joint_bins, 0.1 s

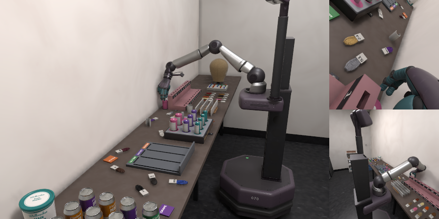R joints 16 59 29 60 15 59 -101, 679 88 86, 13 0 -99, 1 100 0, 55, tips 15 12 124, 24 82 125, 7 81 125, -10 40 66, -21 40 59. Torso joints 562. Base. Camera 42 1848 642, 32 -89 -33, -94 -33 -3

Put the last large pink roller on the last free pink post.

128 130 128 128 128 126 127 121 128 130 128 128 126 128 128 126 128 128 128 128 128 128 128 128 128 128 128
